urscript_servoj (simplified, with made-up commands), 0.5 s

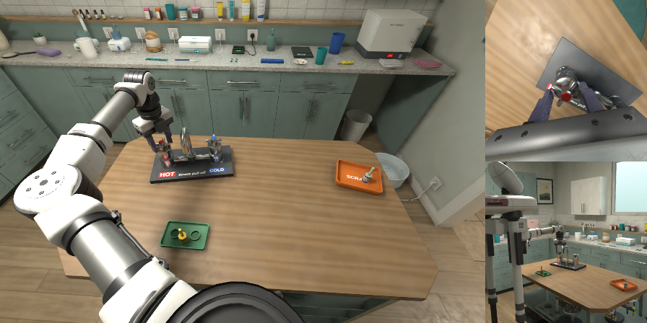R joints -55 93 87 67 89 94 120, 835 230 969, 0 0 -100, 73 -68 1, 52. Torso joints 666. Base. Head -4 46. Camera 250 -6 1460, 70 -5 -72, -8 -100 0
servoj([-0.9582, 1.6167, 1.5118, 1.1733, 1.5490, 1.6379, 2.0995])
rq_move(135)
set_torso([0.666])
set_base([0.000, 0.000, 0.0000])
set_head([-0.0783, 0.7979])

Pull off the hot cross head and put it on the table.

rq_move(200)
